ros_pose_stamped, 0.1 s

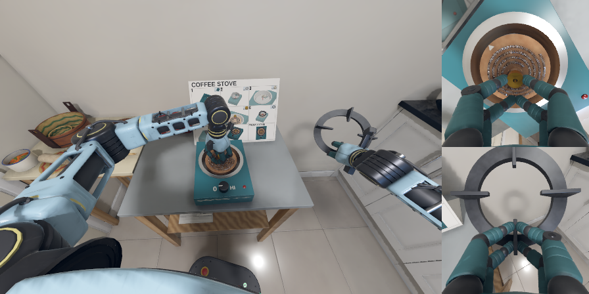R 579 -321 149, 81 -13 -58, -16 -99 0, 0, tips 18 -7 131, 19 7 130, -19 8 130, -19 -7 130. L 474 116 97, 0 0 -100, -40 -92 0, 19, tips 19 17 130, 19 -18 131, -19 -6 127, -19 7 127. Base. Head 14 48. Camera 131 18 560, 65 16 -74, 24 -97 0
right_pose: {position: {x: 0.5794, y: -0.3210, z: 0.1487}, orientation: {x: 0.885, y: -0.071, z: 0.459, w: 0.035}}
right_gripper: {position: 0.0000}
right_thumb: {thumb_x: 0.0185, thumb_y: -0.0074, thumb_z: 0.1306}
right_index: {index_x: 0.0186, index_y: 0.0074, index_z: 0.1300}
right_middle: {middle_x: -0.0186, middle_y: 0.0078, middle_z: 0.1300}
right_ring: {ring_x: -0.0186, ring_y: -0.0069, ring_z: 0.1301}
left_pose: {position: {x: 0.4742, y: 0.1156, z: 0.0966}, orientation: {x: 0.979, y: -0.206, z: 0.001, w: 0.001}}
left_gripper: {position: 0.0185}
left_thumb: {thumb_x: 0.0186, thumb_y: 0.0169, thumb_z: 0.1303}
left_index: {index_x: 0.0186, index_y: -0.0178, index_z: 0.1307}
left_middle: {middle_x: -0.0186, middle_y: -0.0058, middle_z: 0.1269}
left_ring: {ring_x: -0.0186, ring_y: 0.0070, ring_z: 0.1270}
base: {forward: 0.0000, left: 0.0000, turn_left: 0.000}
head: {pan: 0.245, tilt: 0.837}

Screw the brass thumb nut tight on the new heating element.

right_pose: {position: {x: 0.5791, y: -0.3208, z: 0.1497}, orientation: {x: 0.883, y: -0.071, z: 0.462, w: 0.035}}
right_gripper: {position: 0.0003}
right_thumb: {thumb_x: 0.0185, thumb_y: 0.0235, thumb_z: 0.1087}
right_index: {index_x: 0.0186, index_y: -0.0347, index_z: 0.0890}
right_middle: {middle_x: -0.0186, middle_y: -0.0351, middle_z: 0.0891}
right_ring: {ring_x: -0.0186, ring_y: 0.0356, ring_z: 0.0898}
left_pose: {position: {x: 0.4823, y: 0.1249, z: 0.0975}, orientation: {x: 0.857, y: -0.515, z: 0.000, w: 0.001}}
left_gripper: {position: 0.0026}
left_thumb: {thumb_x: 0.0186, thumb_y: -0.0021, thumb_z: 0.1212}
left_index: {index_x: 0.0186, index_y: 0.0126, index_z: 0.1147}
left_middle: {middle_x: -0.0186, middle_y: 0.0130, middle_z: 0.1156}
left_ring: {ring_x: -0.0186, ring_y: -0.0120, ring_z: 0.1161}
